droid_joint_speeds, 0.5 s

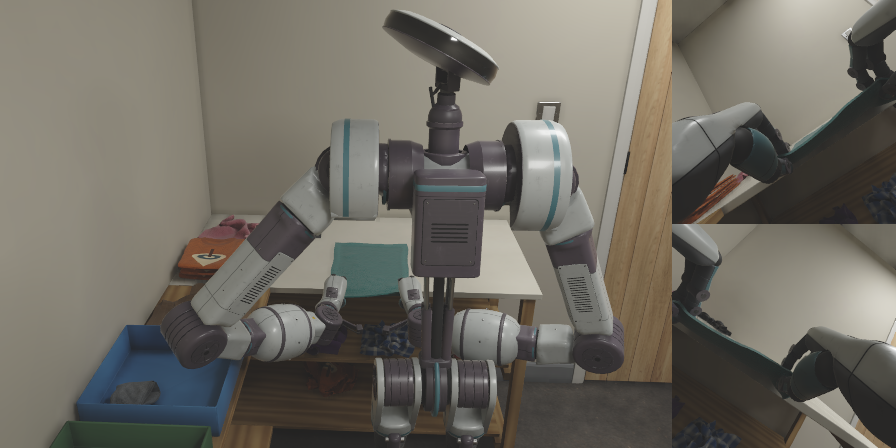R joints 11 28 -69 111 -78 -68 91, 439 29 819, 78 0 -62, 62 7 78, 0, tips 25 59 151, 30 79 152, 5 61 155. L joints -17 45 -30 117 -89 -43 114, 438 241 820, 78 0 -62, -62 7 -78, 0, tips 22 -47 154, 31 -64 155, 4 -59 153. Torso joints 561. Base. Camera -1253 176 1815, 91 4 -41, 4 -100 0

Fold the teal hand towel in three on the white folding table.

[-0.13, 0.03, 0.04, 0.43, 0.60, -0.16, -0.53, 1.00, 0.000, 0.000, 0.000, 0.000, 0.000, 0.000, 0.000, 0.000, 0.000, -0.19, 0.28, 0.04, 0.45, 1.00, -0.11, -0.73, 1.00, 0.000, 0.000, 0.000, 0.000, 0.000, 0.000, 0.000, 0.000, 0.000, 0.000, 0.000, 0.000, 0.000]
